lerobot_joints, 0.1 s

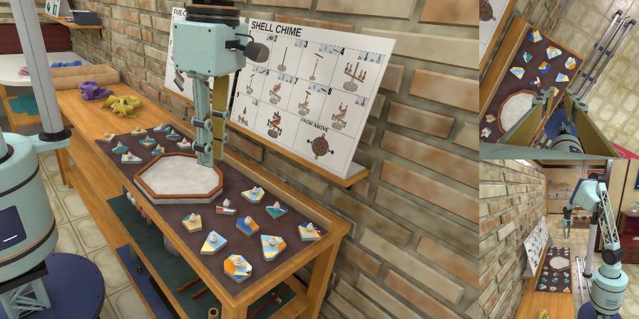R joints -39 21 114 -2 44 17, 533 402 242, 2 -1 -100, 39 -92 2, 27. Torso joints 22. Base. Camera 974 89 522, -65 58 -48, 64 77 7
{"j1.pos": -39.2, "j2.pos": 21.1, "j3.pos": 113.9, "j4.pos": -1.7, "j5.pos": 44.5, "j6.pos": 17.3, "grip.pos": 16, "t1.pos": 22.3, "forward.pos": 0.0, "left.pos": 0.0, "turn_left.pos": 0.0}

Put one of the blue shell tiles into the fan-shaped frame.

{"j1.pos": -42.3, "j2.pos": 21.2, "j3.pos": 115.2, "j4.pos": 0.3, "j5.pos": 43.8, "j6.pos": 15.4, "grip.pos": 16, "t1.pos": 22.3, "forward.pos": 0.0, "left.pos": 0.0, "turn_left.pos": 0.0}
